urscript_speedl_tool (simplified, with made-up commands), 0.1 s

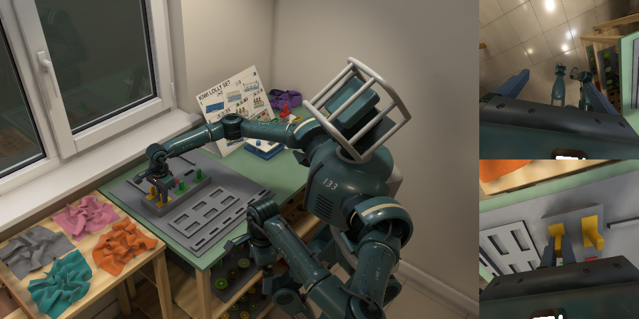R -284 1072 1179, 0 100 0, -75 1 66, 11. L 57 886 700, 0 100 0, -24 0 97, 110. Base. Camera 1136, 0 60 80, 100 0 0

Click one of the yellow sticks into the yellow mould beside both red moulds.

right: speedl(in_tool([-0.003, 0.002, -0.142, 0.00, 0.00, 0.00]), a=5)
right: rq_move(254)
left: speedl(in_tool([0.000, 0.000, 0.000, 0.00, 0.00, 0.00]), a=5)
left: rq_move(0)
set_base([0.000, 0.000, 0.00])
